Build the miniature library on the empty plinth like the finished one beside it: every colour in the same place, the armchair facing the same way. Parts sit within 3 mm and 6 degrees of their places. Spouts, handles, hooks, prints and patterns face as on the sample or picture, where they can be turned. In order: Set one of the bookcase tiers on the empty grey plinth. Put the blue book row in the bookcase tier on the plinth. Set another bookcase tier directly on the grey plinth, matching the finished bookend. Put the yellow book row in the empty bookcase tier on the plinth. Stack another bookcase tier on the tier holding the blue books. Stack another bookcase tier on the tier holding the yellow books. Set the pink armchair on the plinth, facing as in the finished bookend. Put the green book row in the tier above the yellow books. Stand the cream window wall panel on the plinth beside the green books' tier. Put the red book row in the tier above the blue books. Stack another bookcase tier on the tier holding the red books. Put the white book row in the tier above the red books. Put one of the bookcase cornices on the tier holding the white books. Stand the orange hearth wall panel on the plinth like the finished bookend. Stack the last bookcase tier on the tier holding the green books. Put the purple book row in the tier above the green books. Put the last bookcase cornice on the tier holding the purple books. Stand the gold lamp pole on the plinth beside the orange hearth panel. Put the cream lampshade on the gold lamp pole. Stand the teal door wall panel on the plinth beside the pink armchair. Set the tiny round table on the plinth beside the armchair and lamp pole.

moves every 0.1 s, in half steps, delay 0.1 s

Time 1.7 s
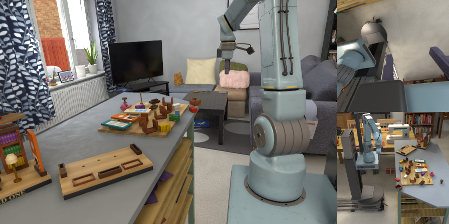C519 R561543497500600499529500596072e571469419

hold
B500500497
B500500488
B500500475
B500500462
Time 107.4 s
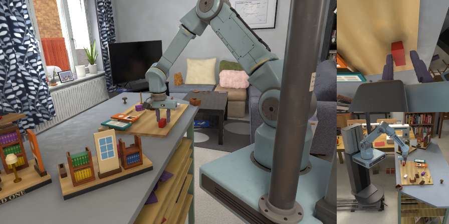C519 R487592487500600498595500470035e539482467

R503508499e497504503
R505502497
hold
hold
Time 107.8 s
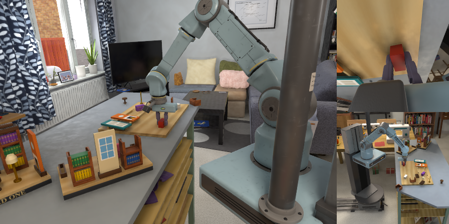C519 R488594486500600498595500470022e539483468

hold
R500500500500500500497
R500500500500500500497
R500500500500500500497
R500500500500500500497
hold
R500490500
R501474498
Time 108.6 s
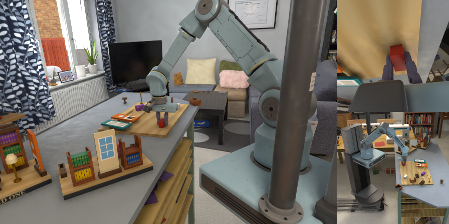C519 R488594486500600498595500470022e539483467

R497458489500504500500
R493448470500512500500
R485446449501518498500
R481448429501520498500
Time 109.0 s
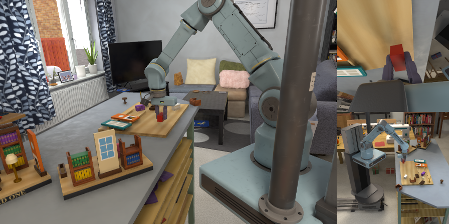C519 R486583480500600498593499463022e541476460

R479452416500522500500
R478456411500524500500
R479460409500524500500e495470442
R477464409500524500500e497474444
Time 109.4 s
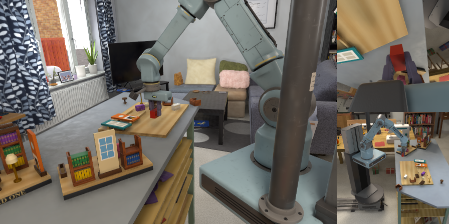C519 R482575464500600499586499449022e539469449

R477466407500524500500e493478443
R476468404501522498500e493480443
R476470404501522498500
R477472407500524500500
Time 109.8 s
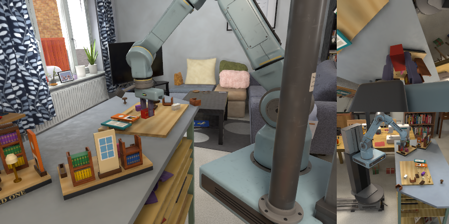C519 R476567441501600500574499433022e538463434

R477474402500524500500
R477478402500524500500
R476486404500524500500
R477492407500522500500
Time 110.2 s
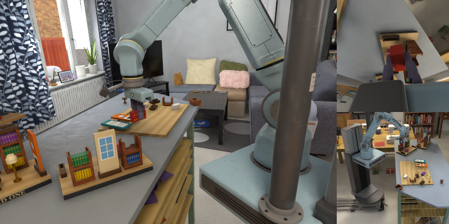C519 R471562420501600500560500420022e535461423

R481504421500518500500
R487520443500514500500
R492528466498510499500
R497530484
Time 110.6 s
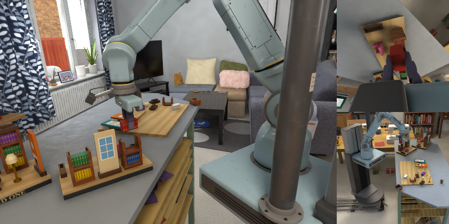C519 R468564407501600501552500414022e531462417

R499522496
R500512500
hold
hold
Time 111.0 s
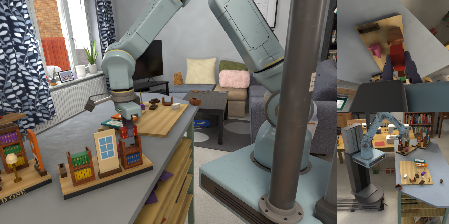C519 R468568406501600500551499414022e528464417

hold
R500502500499500502500
R500508500499500504500
R500514500
R500522500e489508509
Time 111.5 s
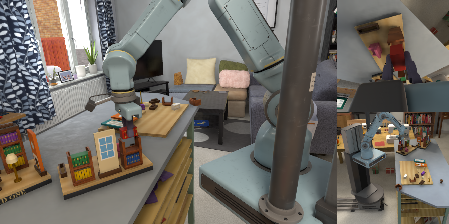C519 R468569406500600499551500414022e528464417

R500530500
R500536500
R501534498
R501528498
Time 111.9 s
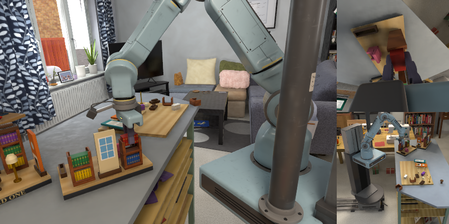C519 R468576406499600499551500414022e523467419

R500518500
R499510502
hold
hold
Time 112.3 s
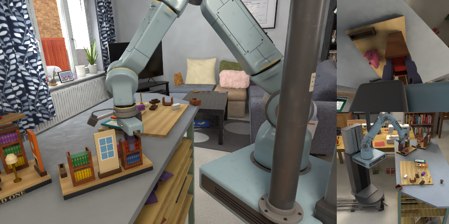C519 R468579406499600499551500414022e522468419

hold
hold
hold
R500502500500500500508
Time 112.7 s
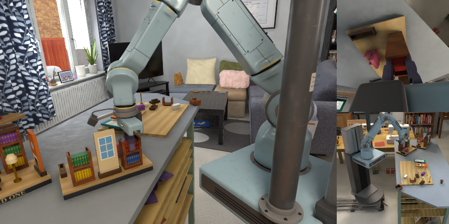C519 R468579406499600499551500414022e522468419

hold
hold
hold
hold
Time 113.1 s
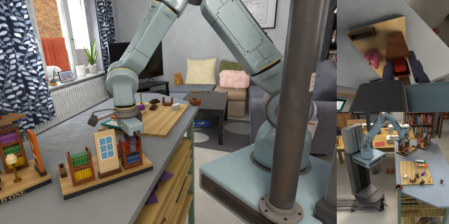C519 R468580406499600499551500414030e522468419

hold
hold
hold
R499498502
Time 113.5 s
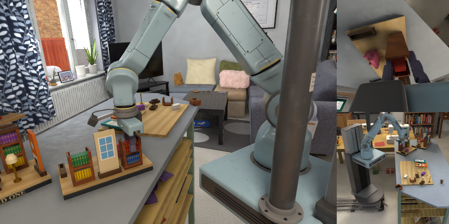C519 R468580406499600499551500414030e522468419

R499494504
R499480504
R499466502
R501456509
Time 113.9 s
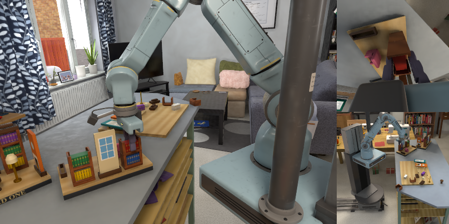C519 R467577407499600499551500414030e524467419

R503456522502498501540
R506464548504492499500
R509476572504488499500
R510486593504484499500
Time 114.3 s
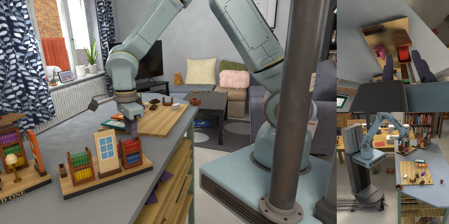C519 R468569412499600501553501415044e529464420

R511492602504482499500e518500548
R512498607505482497500
R513500609505484497500
R512502607507482498500
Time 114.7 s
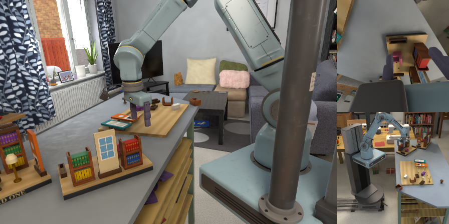C519 R471567436500600504565503424070e534464431

R514502607507482498500
R513504609505482497500
R513504609505484497500
R513504609507484498500
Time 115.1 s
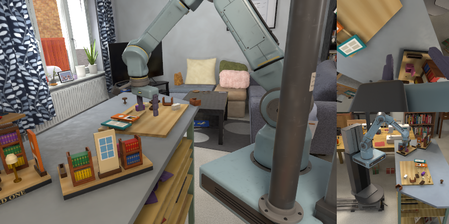C519 R474567460501600507575504434070e536467441

R513504605507482498500
R513506605505482497500e508524553
R514506607505484497500e510528556
R514506607505484497500
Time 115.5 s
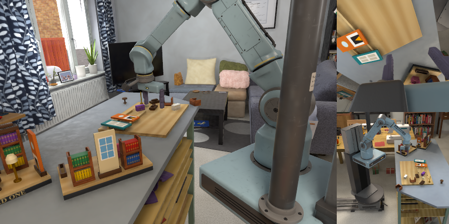C519 R477568480501599511582505443070e537470449

R513508605506484495500
R512508607506484495500
R513508609505482497500
R515508605505482497500
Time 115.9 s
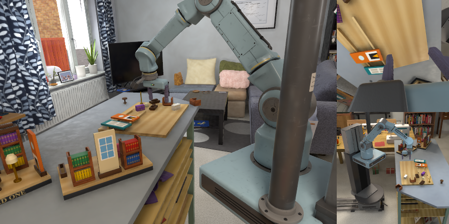C519 R480570504503599515589505454070e538477460

R515508605506484495500
R514510607506484495500
R515510605506484495500
R515510605506484495500
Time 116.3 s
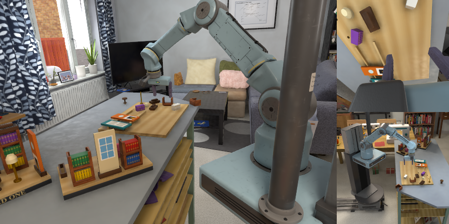C519 R483572527503598518594503466070e538487471

R513512605506484495500e500568552
R513516605506482495500
R513520603506484495500
R511524590505486497500
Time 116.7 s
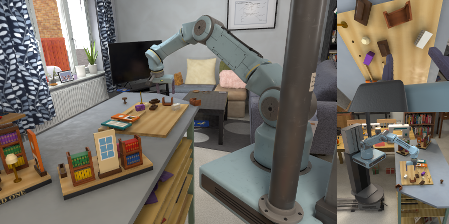C519 R487575553504597522598500480070e537507484

R507528569503490497500
R505530544503494499500
R500530519
R502514507
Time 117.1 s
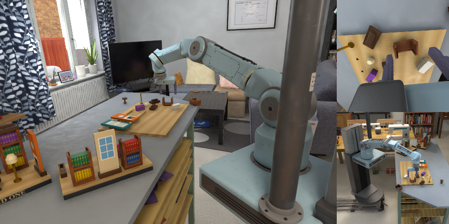C519 R488581566504597524599499487070e534520489

hold
hold
hold
hold
hold
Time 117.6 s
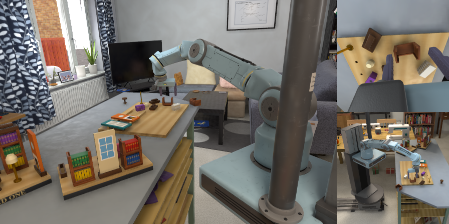C519 R488582567504597525599499487070e534520489

R498500499
hold
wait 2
R501510498
R502518501500502500500
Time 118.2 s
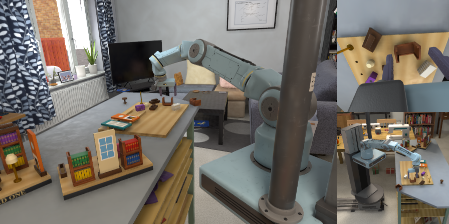C519 R488582566504597525599499487070e534520489

R501526503
R501528503
R500524500
R502516501500500500484
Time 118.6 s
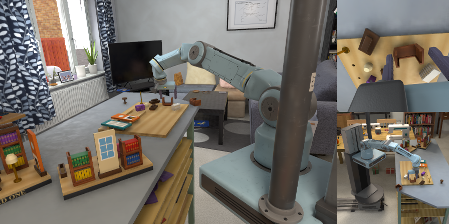C519 R488587567504597525599499486070e534522490

R502508501
R504504499
R504500499
hold
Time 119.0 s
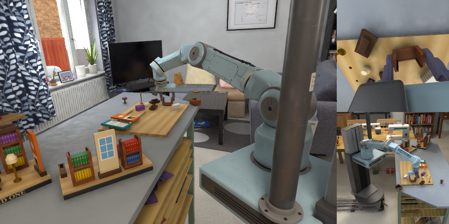C519 R489590567504597525599499486057e534523490

hold
R498500499500500500497
R500500500500500500497
R500500500500500500497
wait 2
R499482497
R498464493500498500500
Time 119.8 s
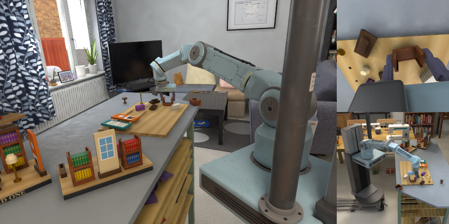C519 R489590567504597525599499486057e534523490

R496454472500496500500
R492456447500494500500
R487458422500490500500
R484464405498488499500
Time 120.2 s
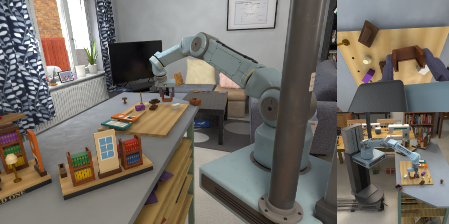C519 R488581561503597525599499488057e536512487

R484468398498488499500e518416457
R483470396498488499500
R483474396498488499500
R482476393498486499500
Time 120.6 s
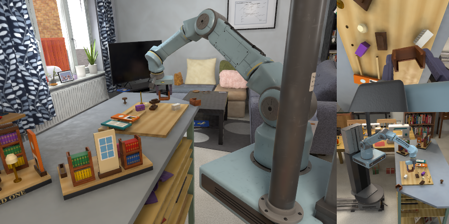C519 R484573536501597524600499499057e540489474

R482476393500486500500
R483478396500488500500
R482480393498488499500
R482480391498488499500e505460451
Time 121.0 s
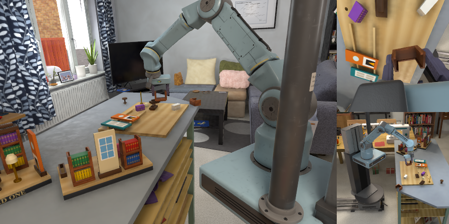C519 R480568513499597525600499508057e541477462

R483480394498488499500
R482482393500486500500
R482482393500486500500
R482482391500488500500
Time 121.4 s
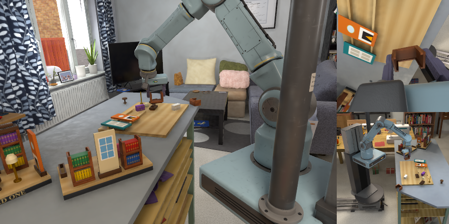C519 R477564493497597524599499517057e542471454

R483484394500488500500
R482484391498488499500
R482486393498488499500
R483486396500488500500e496484461
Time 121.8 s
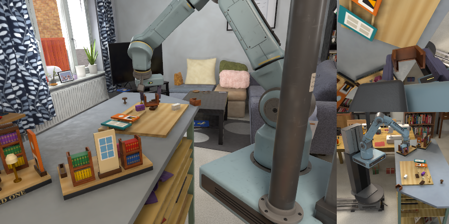C519 R473561469494597524597499526057e541465442

R483486390500486500500
R484488392500488500500
R481490395500488500500
R482490391500488500500
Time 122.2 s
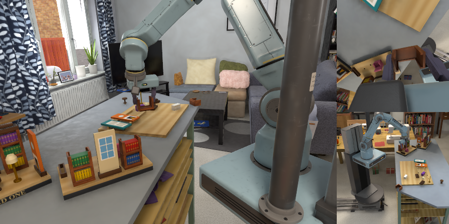C519 R469558443492597523593499536057e539461430

R483492390500488500500
R482496391500486500500
R482500391500486500500
R482506398500488500500
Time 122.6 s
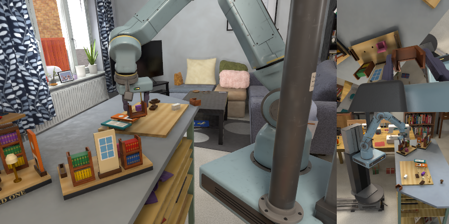C519 R465556419490597523589499545057e535461422

R486514414500492500500e467514477
R489522436500494500500e467516485
R494528465e473514491
R499528485500498500500e480512496
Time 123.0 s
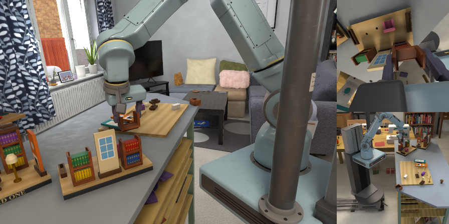C519 R462560403488597523587499550057e528464418

R499518497e489506501
R500506500
hold
hold
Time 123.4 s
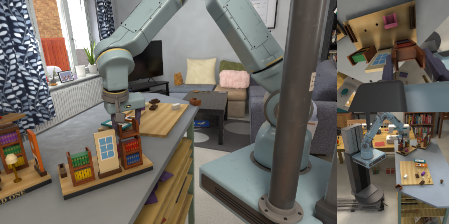C519 R462563402488597523586499550057e527465418

hold
hold
hold
R502500501
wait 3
R500502500
R499506502
